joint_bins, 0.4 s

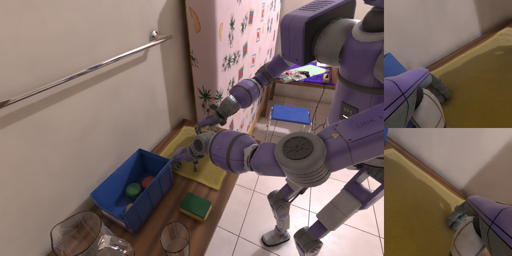R joints 7 50 -14 119 3 -75 80, 369 -359 16, 1 -1 -100, 73 -68 1, 64, tips 14 7 124, 21 86 125, 4 86 125, -12 87 122. L joints 82 -8 -94 52 -131 36 -146, 509 -209 16, -6 -8 -99, -73 68 -1, 62, tips 14 -8 124, 21 -85 126, 4 -85 125, -12 -86 122. Torso joints 453. Camera 610 345 622, -19 -79 -59, -96 28 -7

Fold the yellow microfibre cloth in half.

128 128 128 128 128 128 128 143 129 132 128 128 125 128 128 124 128 128 124 128 128 128 128 128 128 128 128 137 128 124 128 128 131 128 128 132 128 128 132 128 128
